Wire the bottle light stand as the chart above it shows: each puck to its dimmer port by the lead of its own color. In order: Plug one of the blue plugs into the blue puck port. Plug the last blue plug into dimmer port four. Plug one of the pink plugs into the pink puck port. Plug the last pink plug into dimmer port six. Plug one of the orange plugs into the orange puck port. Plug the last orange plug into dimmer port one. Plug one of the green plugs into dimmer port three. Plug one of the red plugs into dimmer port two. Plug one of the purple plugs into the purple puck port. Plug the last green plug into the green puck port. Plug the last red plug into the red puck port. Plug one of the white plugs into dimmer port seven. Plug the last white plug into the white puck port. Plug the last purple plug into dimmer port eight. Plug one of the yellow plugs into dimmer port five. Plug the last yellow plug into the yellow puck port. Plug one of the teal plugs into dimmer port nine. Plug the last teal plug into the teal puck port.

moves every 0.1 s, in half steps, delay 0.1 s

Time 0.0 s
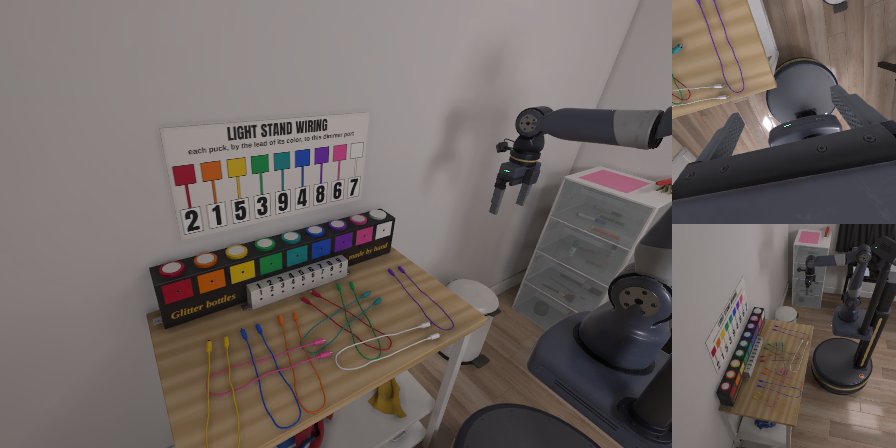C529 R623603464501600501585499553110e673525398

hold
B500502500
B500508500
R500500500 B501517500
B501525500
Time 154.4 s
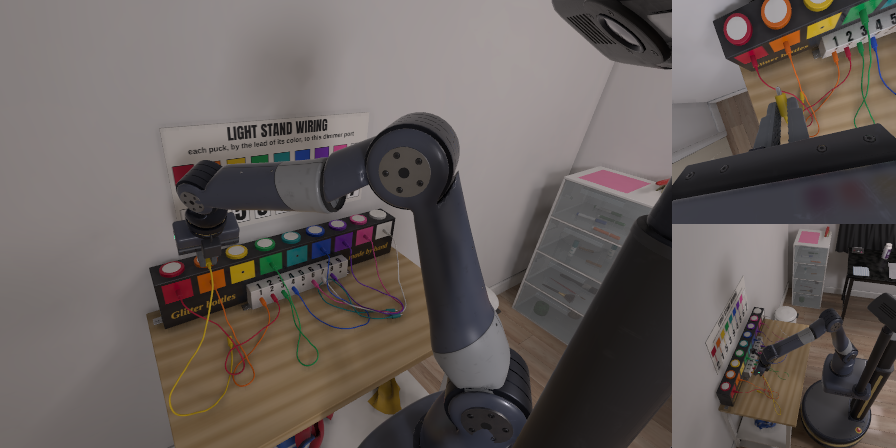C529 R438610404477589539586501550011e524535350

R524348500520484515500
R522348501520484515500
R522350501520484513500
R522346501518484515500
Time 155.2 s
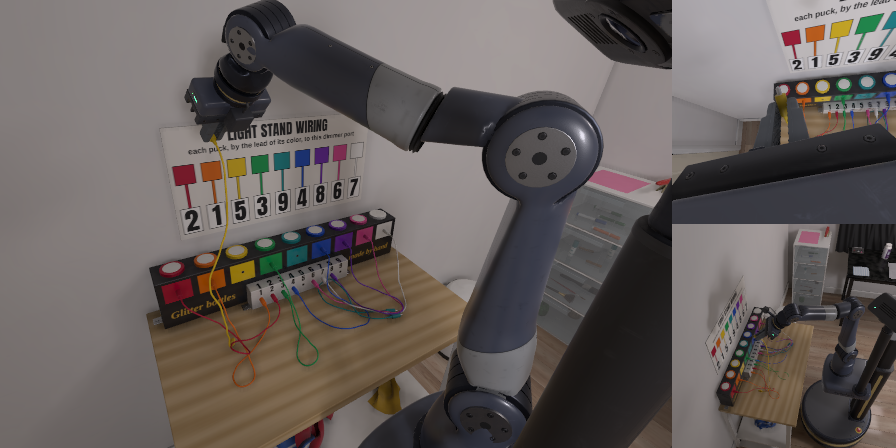C529 R448542403448567553571500570011e552525338

R522360499512488512500
R524376498510492511500
R521412495505494507500
R519444495503496504500
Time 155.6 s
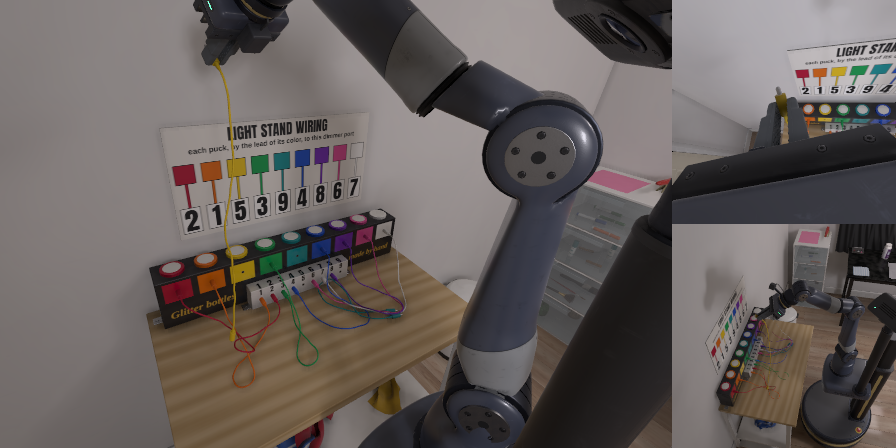C529 R452513402438557553565500576011e552525339

R512474498502498502500
hold
hold
hold
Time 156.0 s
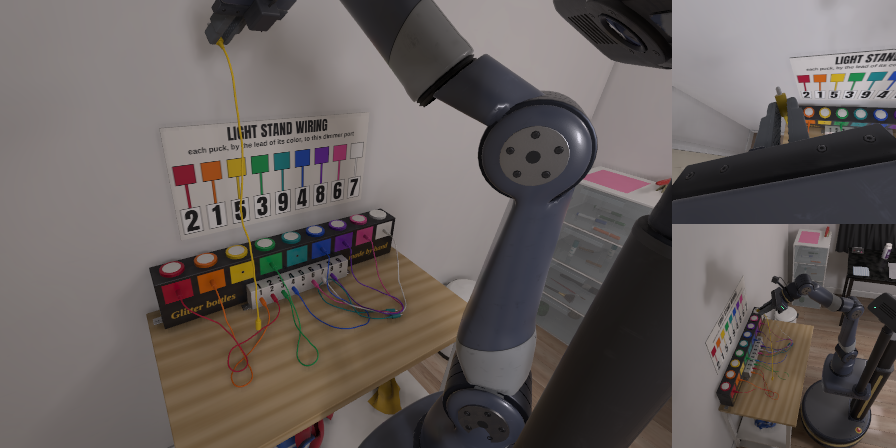C529 R454508402436556553564500577011e552526339

hold
hold
hold
hold
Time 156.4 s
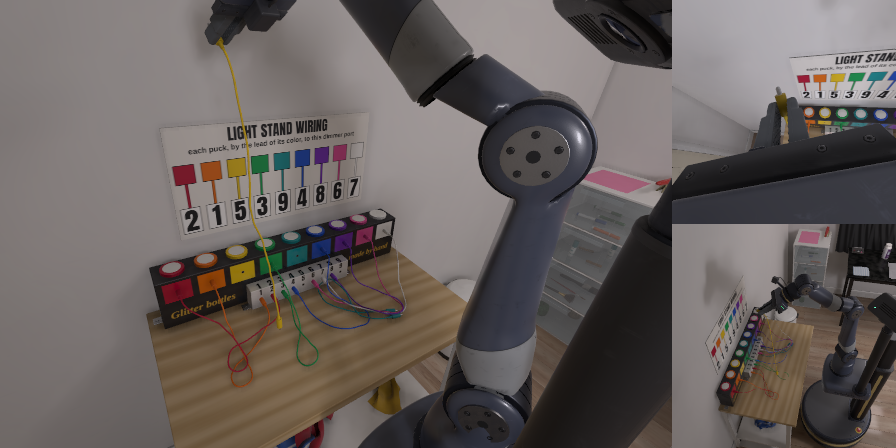C529 R454508402436556553564500577011e552526339

R517510493
R532528485498502498500
R543558477495504495500
R545594475493504493500
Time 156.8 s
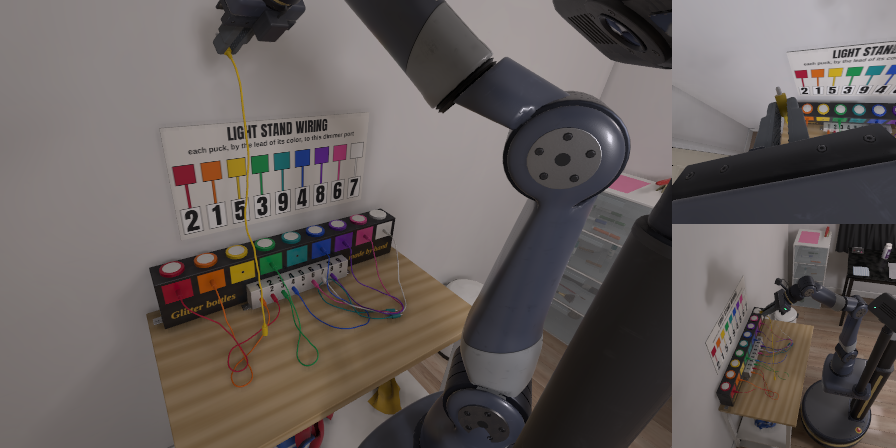C529 R458512400437557553565500576011e557525336

R549622477490506489500
R551632486488506488500
R546640507488506486500
R539642529485508484500
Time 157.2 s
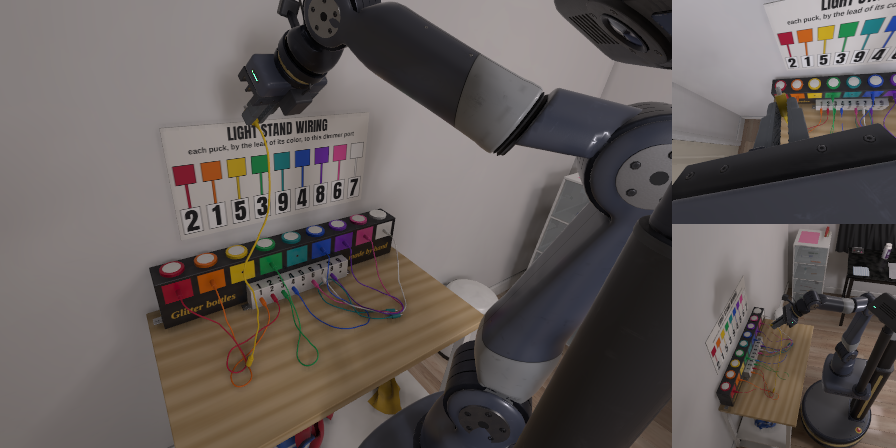C529 R469540396444565551568500574011e572525329

R529638548485510484500
R525632561485510484500
R526632567483508484500
R524632567483508484500
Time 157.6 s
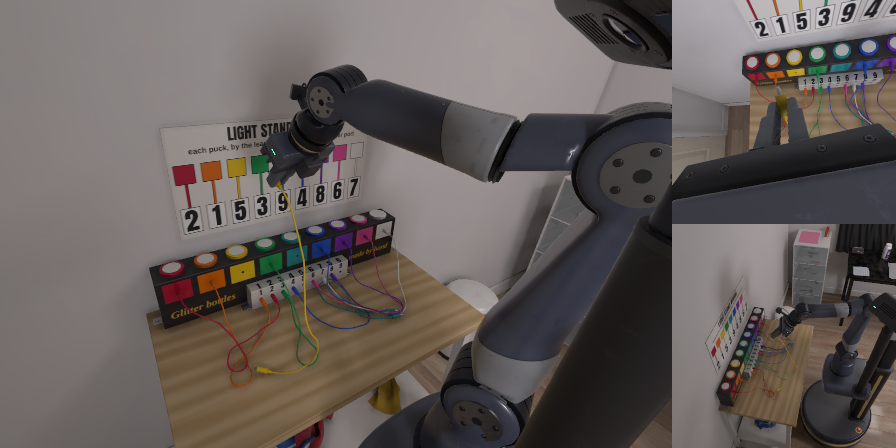C529 R475570407456577546573500569011e570525328

R524634567483510484500
R524628565483510484500
R524630565484510486500
R524628565484510486500
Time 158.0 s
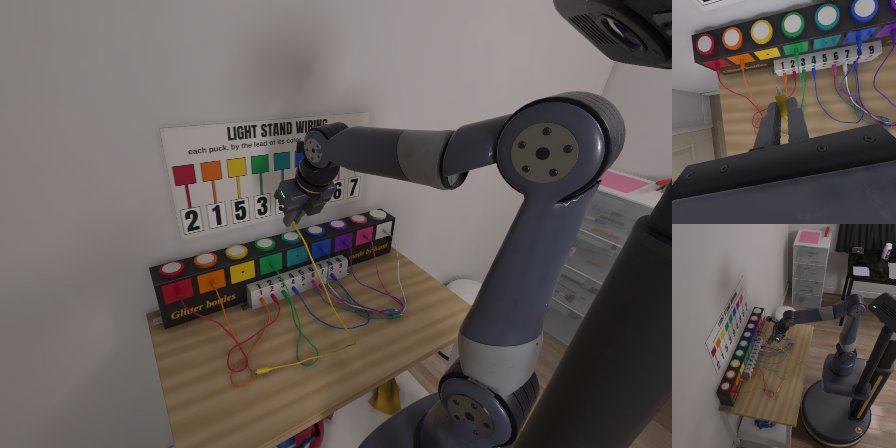C529 R480599421468587538577500564011e557525338

R524630565484508486500
R524630567484508488500
R524626565486508488500
R522628564486508490500
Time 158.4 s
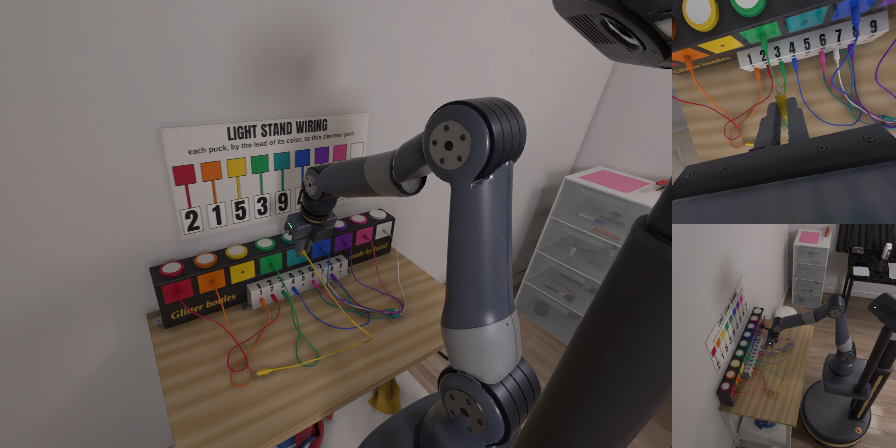C529 R486629436479594528581501558011e543530358

R519626562489508492500
R519628560489506492500
R511620547491504493500
R503610536495504495500
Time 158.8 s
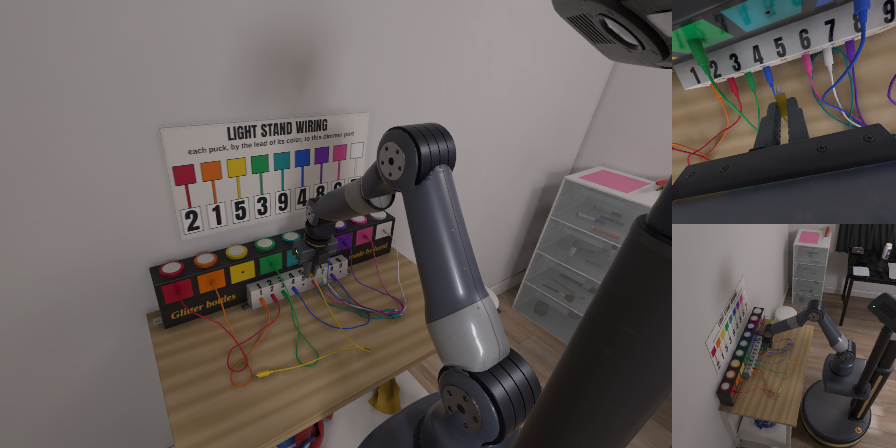C529 R490658449487597519584501554011e532543380

R497582523
R496552511500500500500
R498526502
hold
